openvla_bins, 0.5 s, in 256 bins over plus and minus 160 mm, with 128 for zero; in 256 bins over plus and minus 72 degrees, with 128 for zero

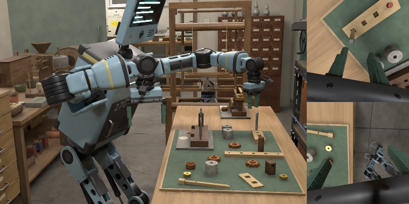R -24 69 1428, 3 97 24, -99 6 -12, 110. L 504 18 1994, 1 97 24, -82 14 -55, 38. Base. Camera 671, -3 -97 -24

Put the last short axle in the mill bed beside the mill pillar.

128 128 128 128 128 128 255 142 130 127 128 128 128 87 128 128 128
